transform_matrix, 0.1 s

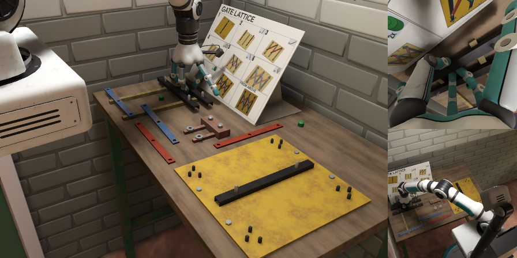R 631 362 28, 1 1 -100, -100 8 -1, 19, tips 0 -19 146, 112 -36 130, 10 14 147, -10 14 147, -112 -36 129. Base. Camera 40 -538 512, 48 71 -52, 83 -56 0
matrix: -0.079 -0.997 0.009 0.631 -0.997 0.079 0.008 0.362 -0.008 -0.008 -1.000 0.028; gripper: 0.019; thumb: 0.000 -0.019 0.146; index: 0.112 -0.036 0.130; middle: 0.010 0.014 0.147; ring: -0.010 0.014 0.147; little: -0.112 -0.036 0.129
base: 0.000 0.000 0.000

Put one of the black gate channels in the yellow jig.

matrix: -0.079 -0.997 0.009 0.632 -0.997 0.079 0.008 0.362 -0.009 -0.009 -1.000 0.030; gripper: 0.001; thumb: 0.000 0.002 0.134; index: 0.106 -0.034 0.135; middle: -0.001 -0.001 0.135; ring: 0.002 -0.003 0.135; little: -0.107 -0.035 0.134
